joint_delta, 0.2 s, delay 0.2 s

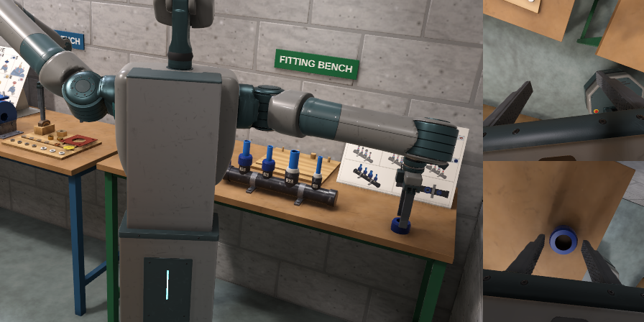R joints 87 128 -104 112 -94 74 -88, 136 -714 44, 0 0 -100, -95 30 0, 74. L joints -41 132 21 101 119 -60 26, 569 447 179, 0 0 -100, 0 -100 0, 128. Torso joints 676. Base. Camera -1213 -61 717, 93 -9 -35, -6 -99 8

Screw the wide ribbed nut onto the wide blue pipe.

R514491453490479468504500 L497498502501497501502500 T502 B500500500
